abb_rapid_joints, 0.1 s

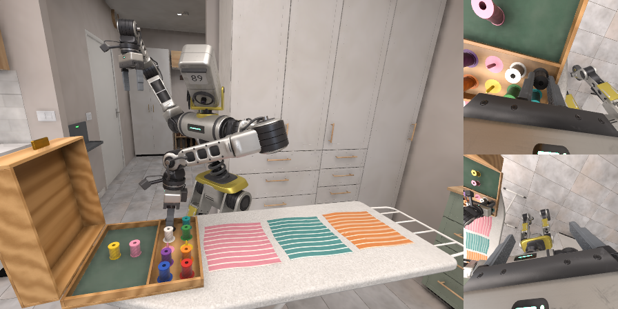R joints 163 25 -118 82 -28 109 -129, 316 -129 1338, 0 0 -100, 0 -100 0, 110. L joints 106 55 -120 123 85 -65 33, 386 201 917, 12 -7 -99, -56 -83 0, 25. Torso joints 418. Base. Camera 708 748 1310, -72 -64 -26, -67 74 2
T_ROB_R: MoveAbsJ [162.7,24.7,-118.2,81.9,-28.4,109.3,-128.8], vmax, fine, tool0;
T_ROB_R: g_MoveTo 110.0;
T_ROB_L: MoveAbsJ [106.5,55.2,-119.6,122.8,84.7,-65.0,32.9], vmax, fine, tool0;
T_ROB_L: g_MoveTo 25.2;
Set_torso [418.5];
Set_base [0.0,0.0,0.0];

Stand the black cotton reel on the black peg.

T_ROB_L: MoveAbsJ [105.9,55.1,-119.8,122.7,84.1,-64.5,33.0], vmax, fine, tool0;
T_ROB_L: g_MoveTo 20.2;
